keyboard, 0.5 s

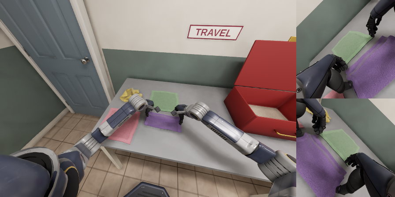R 205 550 409, 0 100 4, -8 -4 100, 80, tips 15 -1 125, 21 94 126, 4 94 125, -13 94 122, -27 91 108. L 8 550 451, 2 100 3, -41 4 -91, 42, tips 15 -18 124, 21 -75 125, 4 -74 125, -13 -74 121, -28 -76 109. Base. Head 12 43. Camera 1406, 0 68 73, 100 0 0

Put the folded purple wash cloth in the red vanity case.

R> a4 r18 s2 q6 L> a13 r20 s3 x1
